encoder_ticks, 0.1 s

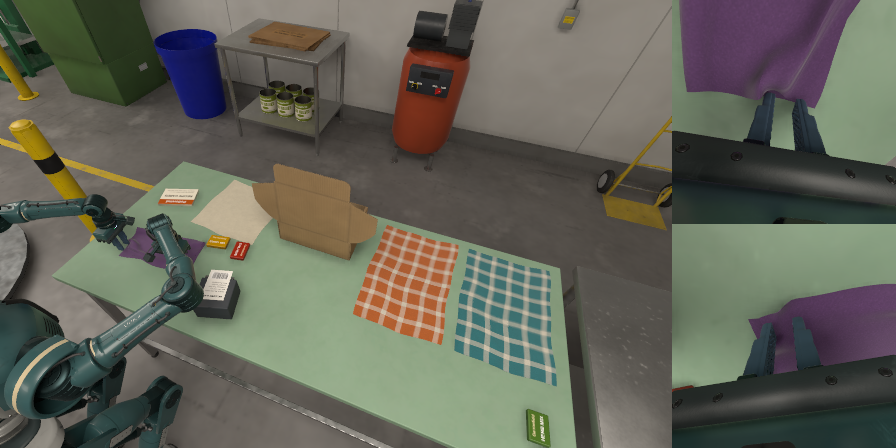R joints 100 30 -99 88 -81 87 47, 505 -127 845, 0 1 -100, -17 98 1, 20. L joints 99 32 -96 91 97 -88 -21, 494 130 844, 0 0 -100, -99 -17 0, 21. Torso joints 246. Base. Camera 31 -903 1857, 64 23 -74, 36 -93 2
3186,2394,927,3048,1129,3033,2579,20,3169,2411,954,3085,3154,1043,1804,21,246,0,0,2048

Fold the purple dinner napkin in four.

3214,2386,946,3029,1152,3069,2564,44,3198,2403,975,3075,3180,1007,1845,44,246,0,0,2048
